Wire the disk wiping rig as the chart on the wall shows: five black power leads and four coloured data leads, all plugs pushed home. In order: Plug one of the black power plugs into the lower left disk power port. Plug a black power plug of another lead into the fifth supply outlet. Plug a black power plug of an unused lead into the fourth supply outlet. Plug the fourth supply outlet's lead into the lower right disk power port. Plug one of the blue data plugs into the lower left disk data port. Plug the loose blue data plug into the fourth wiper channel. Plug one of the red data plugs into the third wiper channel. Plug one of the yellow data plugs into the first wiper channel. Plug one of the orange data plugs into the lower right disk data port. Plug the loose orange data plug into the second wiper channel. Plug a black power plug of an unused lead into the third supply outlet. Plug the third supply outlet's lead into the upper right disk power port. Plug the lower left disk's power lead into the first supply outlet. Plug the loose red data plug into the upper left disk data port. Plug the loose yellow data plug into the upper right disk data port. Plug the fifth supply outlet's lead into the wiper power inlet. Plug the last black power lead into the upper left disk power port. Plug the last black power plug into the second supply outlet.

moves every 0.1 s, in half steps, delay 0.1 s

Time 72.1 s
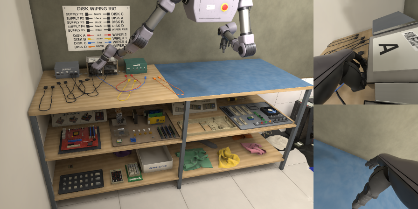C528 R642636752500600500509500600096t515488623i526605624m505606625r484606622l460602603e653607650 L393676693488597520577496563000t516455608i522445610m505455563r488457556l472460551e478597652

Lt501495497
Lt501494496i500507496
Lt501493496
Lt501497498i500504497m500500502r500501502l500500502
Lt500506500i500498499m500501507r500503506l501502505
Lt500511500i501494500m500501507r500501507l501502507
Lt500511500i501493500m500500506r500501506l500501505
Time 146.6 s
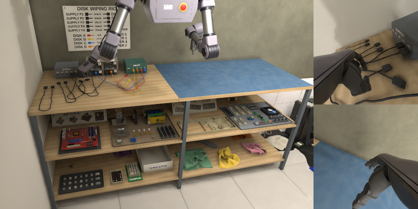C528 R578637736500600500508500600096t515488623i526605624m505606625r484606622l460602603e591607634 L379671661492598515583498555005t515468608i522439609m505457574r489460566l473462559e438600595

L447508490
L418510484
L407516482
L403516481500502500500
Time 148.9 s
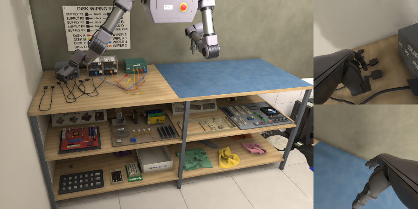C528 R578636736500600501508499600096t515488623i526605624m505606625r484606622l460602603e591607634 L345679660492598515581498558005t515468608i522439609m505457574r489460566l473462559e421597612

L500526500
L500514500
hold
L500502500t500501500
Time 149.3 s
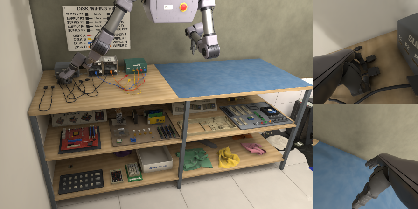C528 R578636736500600500508500600096t515488623i526605624m505606625r484606622l460602603e591607634 L345684660491598515581498559005t515468608i522439609m505457574r489460566l473462559e423600616

Lt501498499i500503499m500500499r500500499l500500499
Lt501495498i500506497m500500497r500500497l500500497
Lt501494498i500506497
Lt500498500i500501500m500500497r500500497
Lt499503502i500498503m500500503r500500502l500501503
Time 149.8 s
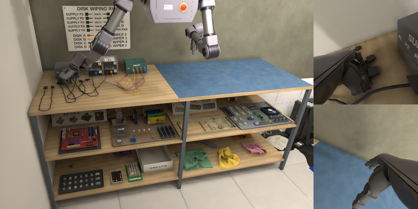C528 R578637736500600500508500600096t515488623i526605624m505606625r484606622l460602603e591607634 L345684660491598515581498559000t516464606i522444607m505456572r489460564l473462557e423600617

Lt499500502i500501503m500500503r500500503
Lt500497501i500503501
Lt500496501i500504501
Lt500496500i500505500
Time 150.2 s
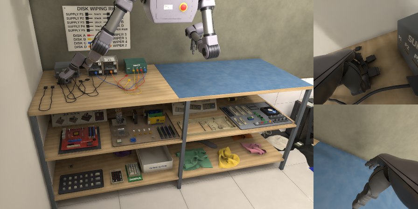C528 R578637736500600500508500600096t515488623i526605624m505606625r484606622l460602603e591607634 L344684660491598515581498559000t516464608i522445609m505457574r489460566l473463560e423600617

Lt500496501i500505500
Lt500496500i500505499
Lt500500499i500501499
Lt500497498i499504497m500500499r500500499l500499499
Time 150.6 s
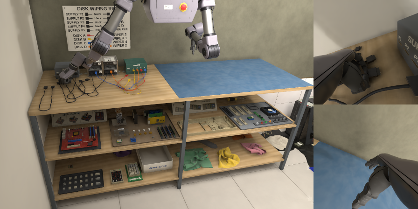C528 R578637736500600500508500600096t515488623i526605624m505606625r484606622l460602603e591607634 L344684660491598515581498559000t516462609i521448611m505456574r489460566l473463560e423600616

Lt501493496i500507495m500500497r500500497l500500498
Lt501491496i499509495l500500497
Lm500500497r500500497
Lm500500497r500500497l500500497
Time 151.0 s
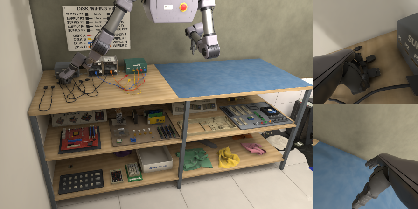C528 R578637736500600500508500600096t515488623i526605624m505606625r484606622l460602603e591607634 L345684660491598515581498559000t516461608i521449609m505456572r489460564l473463558e423600617

Lm500500497
Lm500500497r500500497l500500498
L500500500m500500497r500499497l500500498
L501490498m500500497l500499498
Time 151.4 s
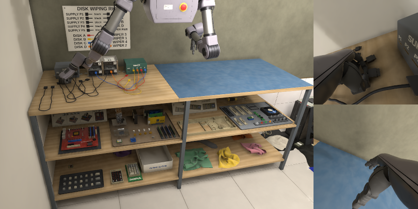C528 R578637736500600500508500600096t515488623i526605624m505606625r484606622l460602603e591607634 L345684660491598515581498559000t516461608i521449609m505456568r489460560l473463555e423600617

L503476499t501493497i500507496m500500497r500499498l500499498
L503466499500498500500t500495498i499505497m500500497r500499498l500499498
L506462502t500496499i500504498m500499498l500499499
L511464502t500495498m500499500r500499500
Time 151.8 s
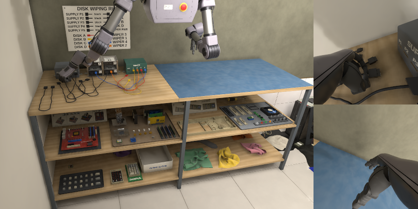C528 R578636736500600500508500600096t515488623i526605624m505606625r484606622l460602603e591607634 L345680660491598515580498559000t516462608i521449610m505456564r488459557l473462552e421598613

L512468500500498500500i500505497m500499500r500499500l500499500
L506480502t500496498
Lm500500501
Lr500500501
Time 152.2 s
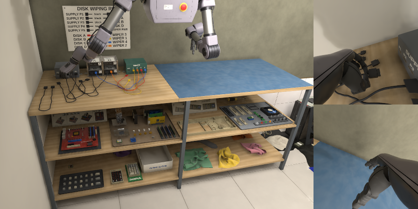C528 R578637736500600500508500600096t515488623i526605624m505606625r484606622l460602603e591607634 L347673660491598515580498560000t516462609i521449610m505455564r488457557l472461552e420595608

L500500500
hold
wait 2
L494504517500502500500l500500501
L487510535502504501500
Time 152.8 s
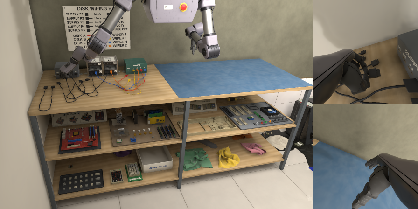C528 R578636736500600500508500600096t515488623i526605624m505606625r484606622l460602603e591607634 L347673660491598515580498560000t516462609i521449610m505455565r488457558l472461552e420595608

L484514547504506500500
L484514547504506500500
L485508543503504502500
L490504539l500500499
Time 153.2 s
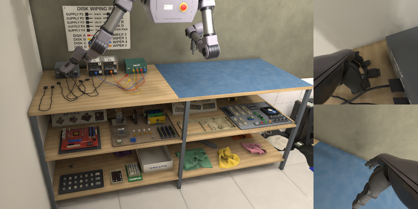C528 R578637736500600500508500600096t515488623i526605624m505606625r484606622l460602603e591607634 L344676669491598518582497557000t516462609i521449610m505455565r488457558l472460553e421599617

L493500529
L495500523
L495500516
L496500514l500500501
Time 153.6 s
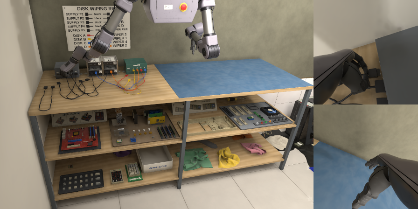C528 R578636736500600500508500600096t515488623i526605624m505606625r484606622l460602603e591607634 L342676675491598518582497557000t516462609i521449610m505455565r488457558l472460552e421600625

L497498512
L498496515i500504497
L497496519t501495498i500505497
L495496523t501494497i499506496m500500499r500500499l500500499
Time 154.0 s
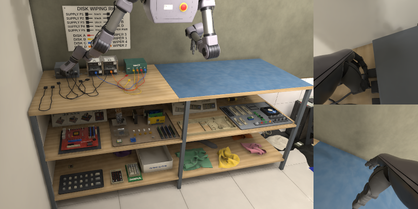C528 R578637736500600500507500600096t515488623i526605624m505606625r484606622l460602603e591607634 L342676678491598518582497557000t515462608i521449610m505455565r488457558l472460553e421600628

Lt501493497
L497494519i499508495l500499498
Lt501492496i499509495m500500499r500500499
hold
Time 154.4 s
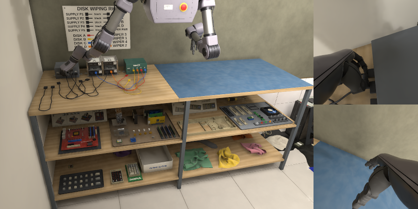C528 R579637735500600500507500600096t515488623i526605624m505606625r484606622l460602603e591607634 L341676678491598517582498557000t515460608i521449610m505455564r488457557l472460552e421601630

hold
L497494524t502492496
L495494530
hold
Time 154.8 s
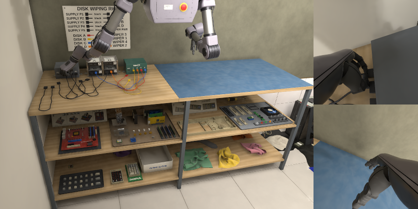C528 R579637735500600500508500600096t515488623i526605624m505606625r484606622l460602603e591607634 L341676679491598518582498557000t515460608i521449610m505455563r488457556l472460551e421601630

hold
L497498512i499509494
L498500503
L500500496
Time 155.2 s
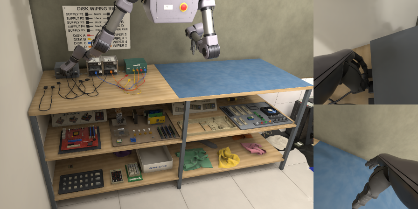C528 R579637736500600500508500600096t515488623i526605624m505606625r484606622l460602603e591607634 L341676679491598518582497557000t515460608i521449610m505455563r488457556l472460551e421601631

L503502492
L503502492t501493496i499508495
Lt501496498i500506497
Lt501495497
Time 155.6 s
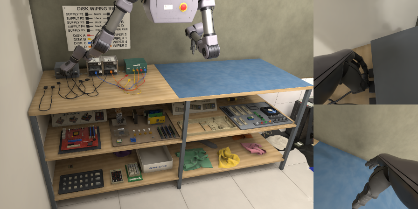C528 R578636736500600500508500600096t515488623i526605624m505606625r484606622l460602603e591607634 L341676679491598519582497556000t515460608i521449610m505455563r488457556l472460551e421601629

Lt501494497i499507496
Lt501493496
L502502494t501496498i500503497m500500502r500501502l500501502
Lt501502499i501496499m500501507r500502506l501502505
Lt500506500i501491500m500500508r500502508l500501506
Lt500507500i501490500m500500506r500500507l500501505
Lt500506500m500500505r500500505l500501504
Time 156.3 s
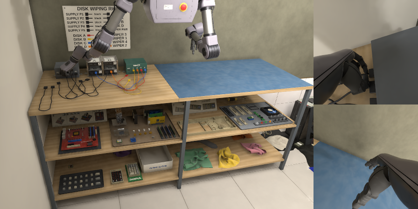C528 R578636736500600500508500600096t515488623i526605624m505606625r484606622l460602603e591607634 L341676678491598518582497557000t516463608i522446609m505456569r489459561l473461555e421601628

Lt500502500i500497500
Lr500501501
L499496497i500501500
L501482491
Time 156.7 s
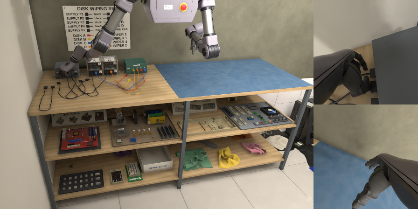C528 R578637736500600500508500600096t515488623i526605624m505606625r484606622l460602603e591607634 L341676678491598518582497557006t515468608i522439610m505456574r489460566l473462559e421600628

L501468479500498500500
L496478455498492499500
L492498431497486498500
L489514417497482498500
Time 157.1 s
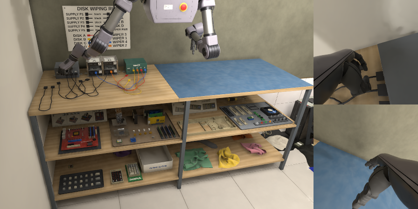C528 R578636736500600500508500600096t515488623i526605624m505606625r484606622l460602603e591607634 L341672673490598518581498559005t515468608i522440609m505456574r489460566l473462559e419598621

L486520410498480499500
L488520426498484499500
L491514447498488499500
L497508475498494499500
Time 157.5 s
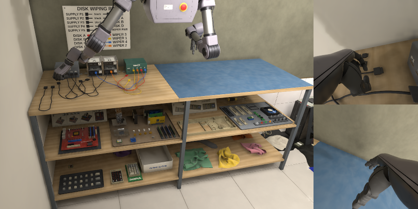C528 R578637736500600500507500600096t515488623i526605624m505606625r484606622l460602603e591607634 L339676655489598515572498569005t515468608i522440609m505456574r489460566l473462559e417595612

hold
hold
hold
hold
L485504516500512500500
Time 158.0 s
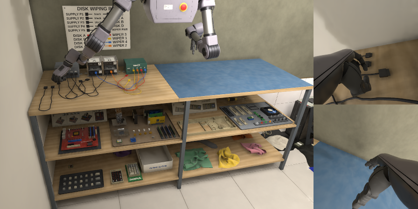C528 R578637736500600500508500600096t515488623i526605624m505606625r484606622l460602603e591607634 L338677651489598514570498571005t515468608i522440609m505456574r489460566l473462559e416594612

L470508528500522500500
L474518526500518500500
L488530511
L498534503
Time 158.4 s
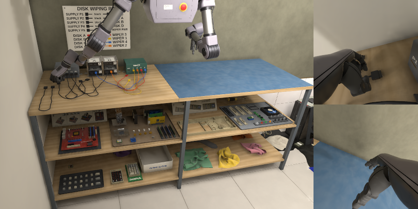C528 R578637736500600500508500600096t515488623i526605624m505606625r484606622l460602603e591607634 L333680656491599515578498563005t515468608i522440609m505456574r489460566l473462559e416596617

L501526503501502503500
L501514503
L501506498500500500500
hold
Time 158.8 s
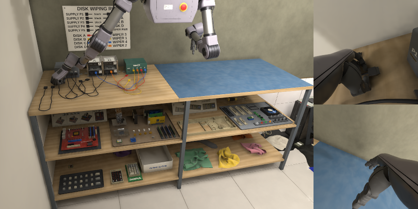C528 R578636736500600500508500600096t515488623i526605624m505606625r484606622l460602603e591607634 L333684656490598515579498562005t515468608i522440609m505456574r489460566l473462559e418598623

Li500499500
hold
Lt500499501i500501501
Lt500496501i500504501
Li500505500
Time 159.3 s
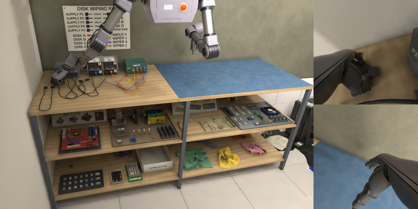C528 R578637736500600500508500600096t515488623i526605624m505606625r484606622l460602603e591607634 L333684656491598515579498562004t515467608i522440610m505456574r489460566l473462559e418598623

Lt500496500i500505500
Lt500497500i500505500
Li500505500
Lt500497500i500505500
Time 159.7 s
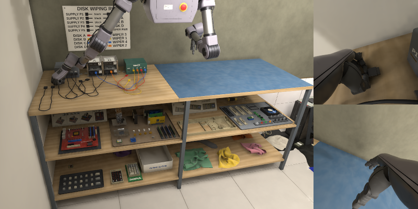C528 R578637736500600500508500600096t515488623i526605624m505606625r484606622l460602603e591607634 L333684656491598515579498562000t516463608i521446610m505456574r489460566l473462559e418598623

Lt500497500i500505499
Lt500496500i500505499
Lt500500499i500501499
Lt500496498i499504497m500500499r500500499l500500499
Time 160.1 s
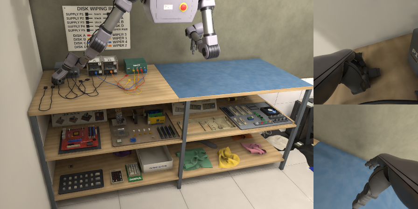C528 R578637736500600500508500600096t515488623i526605624m505606625r484606622l460602603e591607634 L333684656491598515579498562000t516462609i521449610m505456574r489460566l473462559e418598623

Lt501493496i500507495m500500497r500500497l500500497
Lt501491496i499509495
Lm500500497r500500497
Lm500500497r500500497l500500498
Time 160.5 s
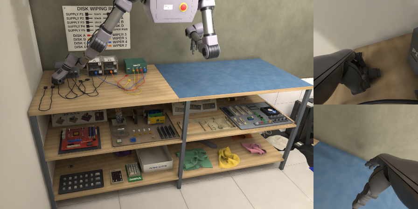C528 R578637736500600500508500600096t515488623i526605624m505606625r484606622l460602603e591607634 L333684656491598515578498562000t516462608i521450609m505456571r489460563l473462557e418598623

Lm500500497l500500498
Lm500500497r500500497l500500498
L500498500m500500497r500499497l500499498
L501486498m500500497l500499498
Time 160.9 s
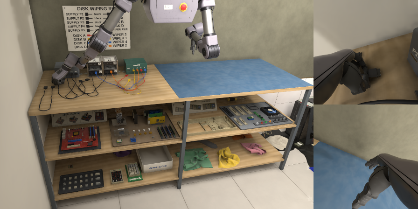C528 R578637736500600500508500600096t515488623i526605624m505606625r484606622l460602603e591607634 L333684656491598515578498562000t516462608i521450609m505456568r489460560l473462554e418598623

L502468497t501493497i500507496m500500497r500499497l500499498
L510456492t500495498i500504497m500500497r500499498l500499498
L521450485500502500500m500499498r500499499
L534440476i499505497r500499499l500499499
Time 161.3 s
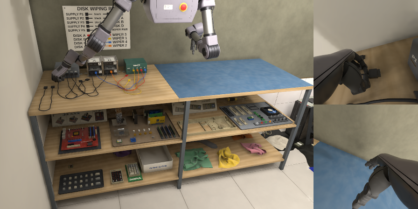C528 R578636736500600500508500600096t515488623i526605624m505606625r484606622l460602603e591607634 L335677655490598515578498562000t516462608i521450610m505456564r488458557l472461552e416595616

L544432471500502500500t500494497
L554434478501504498500t501493497i500507496r500499499
L564442489499504497500t501492496
L574456502499506497500t501491496i499508495
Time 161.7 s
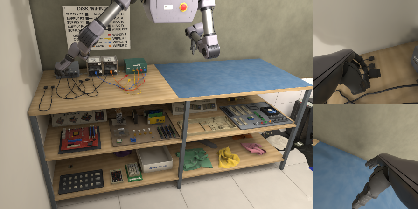C528 R578637736500600500507500600096t515488623i526605624m505606625r484606622l460602603e591607634 L345663650490598515580499560000t516462608i521450610m505455563r488457556l472460551e411583596

L582468516501510498500
L588476525501510498500
L591480529499510497500
L591480532498510499500
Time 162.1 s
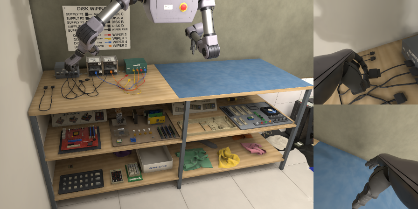C528 R578637736500600500508500600096t515488623i526605624m505606625r484606622l460602603e591607634 L363656654491598516584499555000t516462608i521450610m505455563r488457556l472460551e412577588

L591482532500510500500
L590482533501510498500
L588482532501510498500
L590482533500510500500
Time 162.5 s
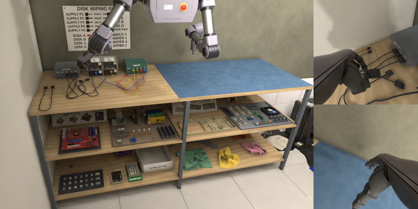C528 R578636736500600500508500600096t515488623i526605624m505606625r484606622l460602603e591607634 L383652660493598516587498549000t516462608i521450610m505455563r488457556l472460551e426588586

L593486533500508500500
L589498535500500500500
L583512541500492500500
L578526545500484500500
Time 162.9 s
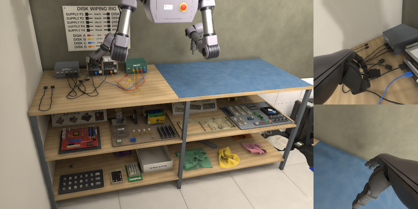C528 R578637736500600500508500600096t515488623i526605624m505606625r484606622l460602603e591607634 L402650667493598516589499546000t516462608i521450610m505455563r488457556l472460551e453603593

L574534544500478500500t500493496i499507495m500500499
L557530536500480500500t500493497i499506496
L541522526501486498500t500496498i500504497
L520512513501492498500i500504498m500500501r500500501
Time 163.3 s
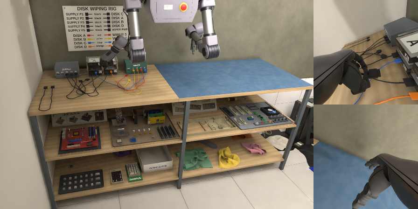C528 R579636736500600501508500600096t515488623i526605624m505606625r484606622l460602603e591607634 L417656676491598515581499558000t516462608i521450610m505455562r488457556l472460551e477610609

L507504504m500500502l500500501
Lr500501502
hold
Lm500500501
hold
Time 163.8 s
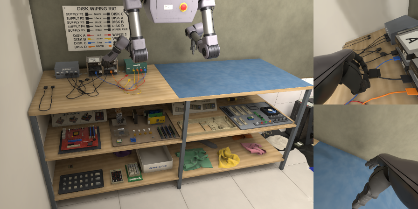C528 R578637736500600500508500600096t515488623i526605624m505606625r484606622l460602603e591607634 L418657677491598515580498560000t516462608i521450610m505455565r488458558l472460552e480610612

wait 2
L492506521502500501500
L485512543503500502500
L481514556505500503500
L481514559505500503500
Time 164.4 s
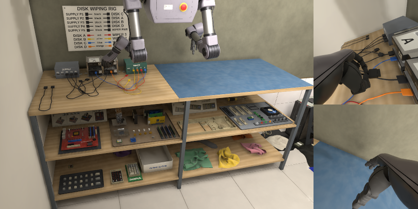C528 R578637736500600500508500600096t515488623i526605624m505606625r484606622l460602603e591607634 L417658682491598516580498560000t516462608i521450610m505455565r488458558l472460552e478611616

L485508550
L489502540
L494500520
hold
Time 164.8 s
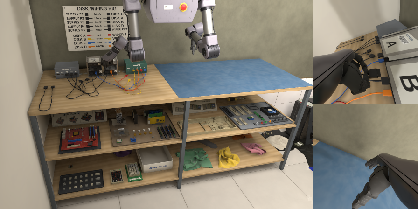C528 R578636736500600500508500600096t515488623i526605624m505606625r484606622l460602603e591607634 L413660693489598518580498560000t516462608i521450610m505455565r488458558l472460552e475613626

hold
hold
hold
hold
